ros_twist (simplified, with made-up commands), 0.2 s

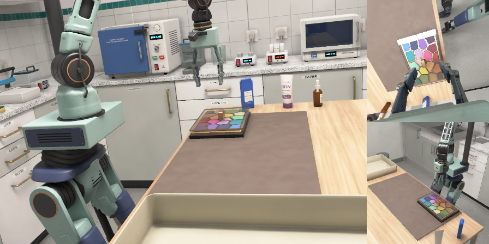R 388 303 196, 1 2 -100, -100 -2 -1, 70. Base. Camera 683 -1064 447, -28 92 -27, 96 25 -12

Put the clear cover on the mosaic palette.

twist: {linear: {x: -0.011, y: -0.009, z: 0.025}, angular: {x: 0.00, y: 0.00, z: 0.00}}
gripper: {position: 0.070}
cmd_vel: {linear: {x: 0.000, y: 0.000}, angular: {z: 0.00}}
